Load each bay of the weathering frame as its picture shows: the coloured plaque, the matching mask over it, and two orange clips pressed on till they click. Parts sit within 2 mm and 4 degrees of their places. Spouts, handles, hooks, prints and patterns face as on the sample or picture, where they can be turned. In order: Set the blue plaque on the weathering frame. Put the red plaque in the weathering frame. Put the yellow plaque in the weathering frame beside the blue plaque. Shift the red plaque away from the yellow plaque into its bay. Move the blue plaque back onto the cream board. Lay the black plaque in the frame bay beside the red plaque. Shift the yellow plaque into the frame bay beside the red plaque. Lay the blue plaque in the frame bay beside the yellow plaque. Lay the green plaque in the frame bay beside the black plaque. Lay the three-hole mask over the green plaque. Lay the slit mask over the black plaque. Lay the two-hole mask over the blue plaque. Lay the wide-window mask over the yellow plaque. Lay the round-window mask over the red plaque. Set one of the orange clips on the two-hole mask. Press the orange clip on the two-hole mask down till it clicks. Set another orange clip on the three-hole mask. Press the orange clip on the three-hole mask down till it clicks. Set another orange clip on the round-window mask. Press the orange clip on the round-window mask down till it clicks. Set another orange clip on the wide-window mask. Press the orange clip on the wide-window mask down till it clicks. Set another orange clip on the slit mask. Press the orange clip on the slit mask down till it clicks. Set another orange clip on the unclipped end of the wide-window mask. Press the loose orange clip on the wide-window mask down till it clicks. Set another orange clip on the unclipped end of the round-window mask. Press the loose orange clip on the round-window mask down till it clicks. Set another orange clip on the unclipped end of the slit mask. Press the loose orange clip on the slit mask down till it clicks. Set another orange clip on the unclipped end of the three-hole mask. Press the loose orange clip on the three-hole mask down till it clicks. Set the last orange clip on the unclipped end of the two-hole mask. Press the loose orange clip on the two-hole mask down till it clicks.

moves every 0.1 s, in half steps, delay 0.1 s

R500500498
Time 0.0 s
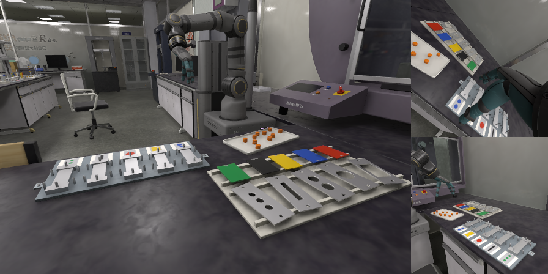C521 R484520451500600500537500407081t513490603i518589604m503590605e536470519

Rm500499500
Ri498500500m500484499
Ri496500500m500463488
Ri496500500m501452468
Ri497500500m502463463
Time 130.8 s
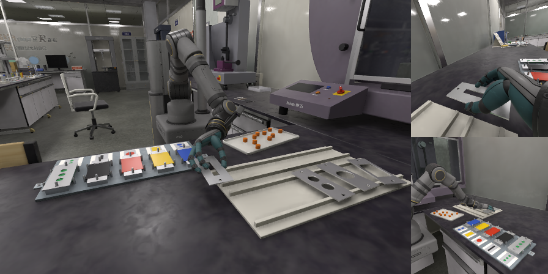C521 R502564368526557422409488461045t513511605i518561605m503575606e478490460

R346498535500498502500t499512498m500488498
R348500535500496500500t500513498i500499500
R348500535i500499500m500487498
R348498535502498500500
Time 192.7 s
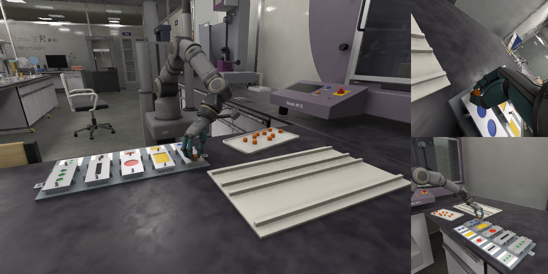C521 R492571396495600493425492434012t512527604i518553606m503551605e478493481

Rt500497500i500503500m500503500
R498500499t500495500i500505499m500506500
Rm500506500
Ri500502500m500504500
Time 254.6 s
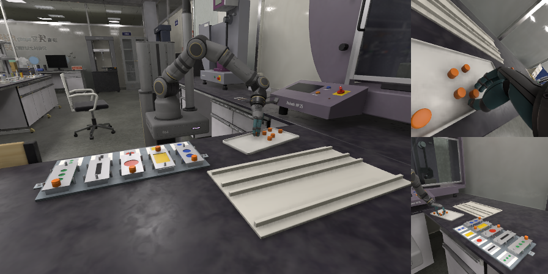C521 R555576462498600494469493405026t512520604i518558605m503560605e494491500

Rt500509500m500490500
Rt500504500i500495500m500495500
Rt500503500i500495500m500496500
Ri500498499m500500499
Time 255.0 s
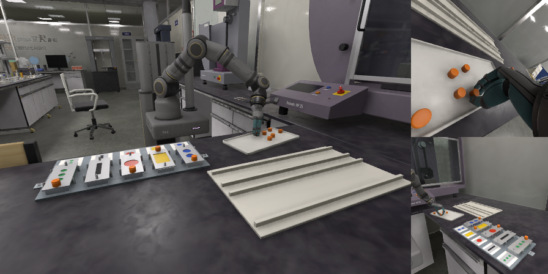C521 R555576462498600494469493405014t512526604i517554606m503551605e494491500

Rt501507498i500496498m500498499
Rt502513496i500493498m500497499
R498494499i500493498m500497499
R498470499t501512496i500491498m500496499
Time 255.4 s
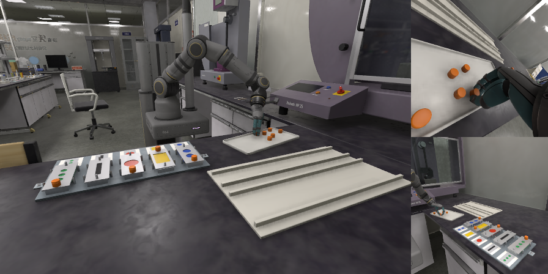C521 R555576462498600494469493405010t513529604i518553605m503550605e494491500

R491444496498502500500t501509497i499492497
R465426484498506500500t501507498i499493498m501498499
R433424469500508500500
R403442453500512500500
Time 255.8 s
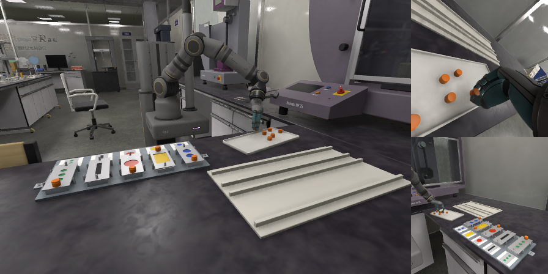C521 R552568461498600493467492406010t513529604i518553605m503549604e491489500

R384464443500514500500t501509497i500493498
R373482440500514500500t501510496i500492497m500497499
R368492437500514500500t501512496i499491497
R366496437500514500500i499491497
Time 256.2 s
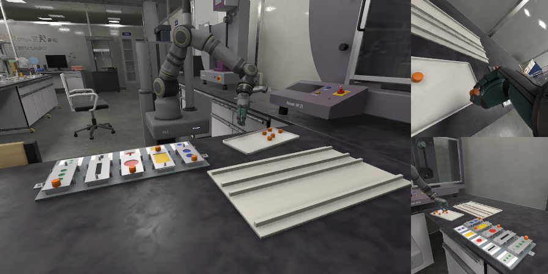C521 R535562452498600493461493408009t513529604i518552605m504549604e480480502

R366498437500516502500
R368500437500516502500
R366500437500516502500
R366500437500514500500
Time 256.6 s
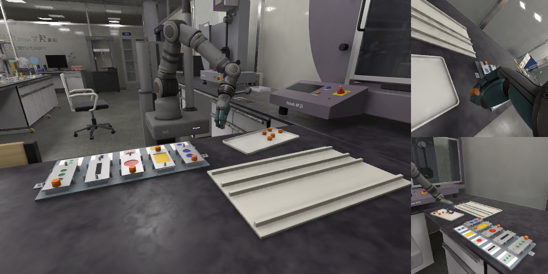C521 R514562442497600493454493412009t513529604i518552605m504549604e470475505

R366498437500514500500
R368498437500514500500t501510497i500492498
R368498437500516500500t501508498i500493498m500498499
R368498437500516500500t501507498i500494498
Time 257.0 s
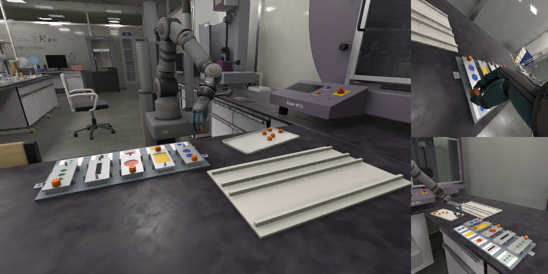C521 R493562433496600494447493416009t513529604i518553605m504549604e463473507

R368500437500516500500
R368500437500514500500i499494498
R368500437500514500500
R366498437500514500500
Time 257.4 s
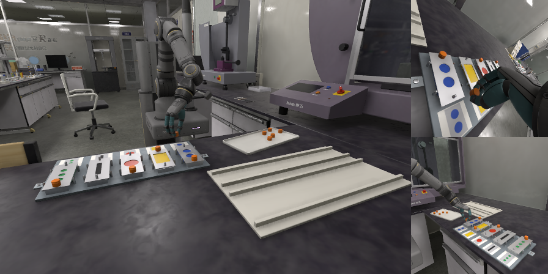C521 R472562423496600494440493420010t513528604i518552605m504549604e459473506

R366498437500514500500
R366498437500514500500
R366500437499514502500
R368500437499516502500e487518454
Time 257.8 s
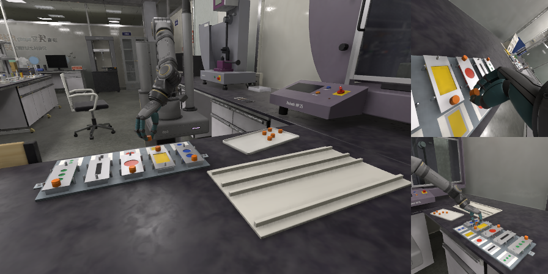C521 R451562413496600495434494425010t513528604i518553605m504549604e456474502

R368500439499516502500
R373502440500514500500
R379506442500512500500t502509497i500493498
R403512453500510500500t502508498i500494499
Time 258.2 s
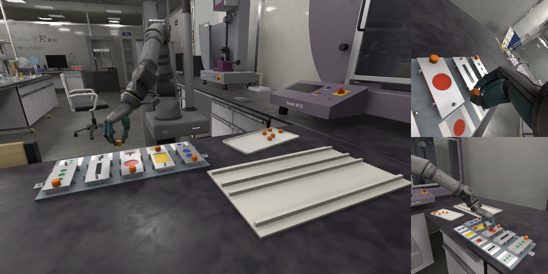C521 R431562403495600496428494431010t513528604i518553605m504549604e453477494

R430518467t501509497i499493498
R460520481498504500500t501507498i499493498
R482520492
R491514498
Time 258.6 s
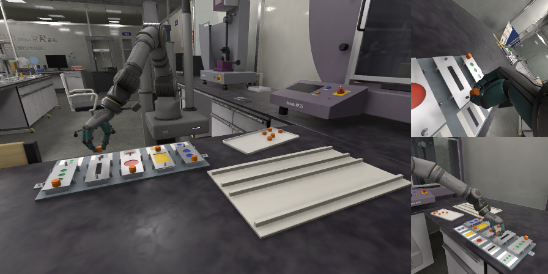C521 R420565398495600496426494434010t513528604i518553605m504549604e450481488

R498508499
hold
hold
hold
hold
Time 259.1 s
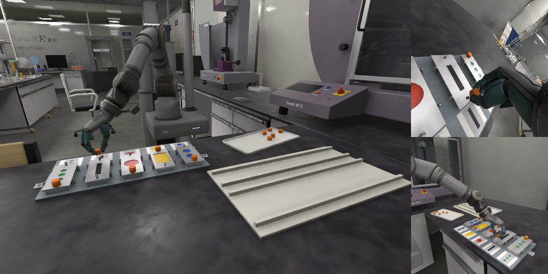C521 R420566398495600495425493434010t513528604i518553605m504549604e450481486

hold
R500500502
R502500501
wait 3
R499502502500500502500
R499506504
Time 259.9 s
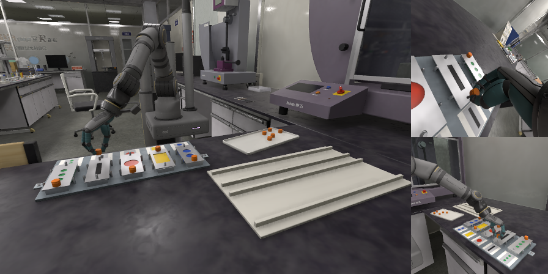C521 R420566398495600495425493434010t513528604i518553605m504549604e450481487

R499508504
R499510502
R498512500
R500514500
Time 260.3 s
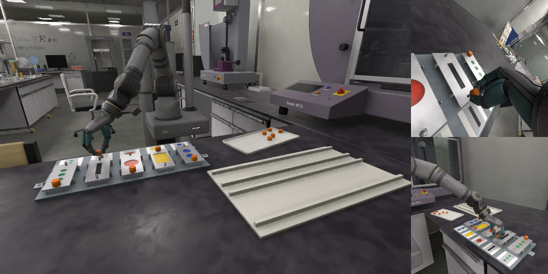C521 R420568399494600495425492434010t513528604i518553605m504549604e450481486

R500518500
R500518500
R500514500
hold
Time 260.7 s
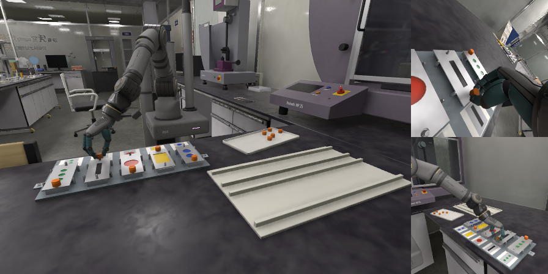C521 R419570399494600496425493434010t513528604i518553605m504549604e451482485

hold
Rt500507498m500499500
hold
hold
